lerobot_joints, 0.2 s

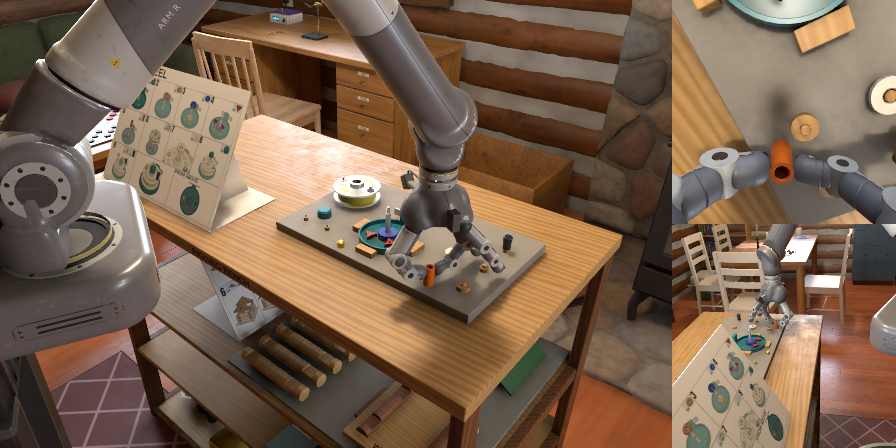R joints 0 40 -2 104 -8 42 -12, 601 -12 42, 0 0 -100, 100 -3 0, 14, tips 0 -22 158, 30 111 167, 0 16 160, -30 115 165. Torso joints 812. Base. Camera 159 -704 629, 31 80 -51, 93 -38 -2
{"j1.pos": -0.3, "j2.pos": 40.0, "j3.pos": -2.0, "j4.pos": 104.2, "j5.pos": -8.5, "j6.pos": 41.8, "j7.pos": -12.3, "grip.pos": 9, "thumb_x.pos": 0.0, "thumb_y.pos": -21.6, "thumb_z.pos": 157.8, "index_x.pos": 30.3, "index_y.pos": 111.2, "index_z.pos": 167.3, "middle_x.pos": 0.0, "middle_y.pos": 15.7, "middle_z.pos": 160.0, "ring_x.pos": -30.3, "ring_y.pos": 115.1, "ring_z.pos": 164.9, "t1.pos": 812.2, "forward.pos": 0.0, "left.pos": 0.0, "turn_left.pos": 0.0}

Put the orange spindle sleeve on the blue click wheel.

{"j1.pos": -0.5, "j2.pos": 38.6, "j3.pos": -2.1, "j4.pos": 104.3, "j5.pos": -8.9, "j6.pos": 43.3, "j7.pos": -12.6, "grip.pos": 0, "thumb_x.pos": 0.0, "thumb_y.pos": -20.7, "thumb_z.pos": 157.3, "index_x.pos": 30.3, "index_y.pos": 110.2, "index_z.pos": 167.3, "middle_x.pos": 0.0, "middle_y.pos": 12.4, "middle_z.pos": 158.2, "ring_x.pos": -30.3, "ring_y.pos": 112.8, "ring_z.pos": 166.4, "t1.pos": 812.2, "forward.pos": -0.1, "left.pos": 0.0, "turn_left.pos": 0.0}
